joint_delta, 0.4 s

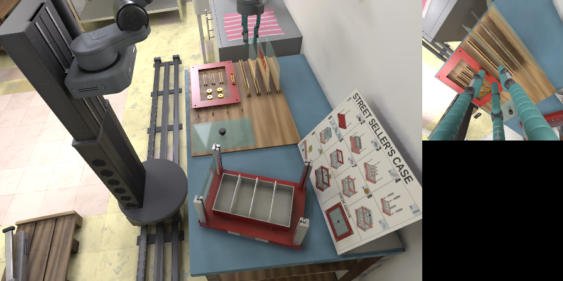R joints -29 10 51 74 -18 65 93, 625 219 209, -1 -1 -100, 100 -3 -1, 38. Torso joints 880. Base. Camera 447 -853 875, -3 63 -77, 99 -7 -10

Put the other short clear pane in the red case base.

R498460594340481578495500 B500500500
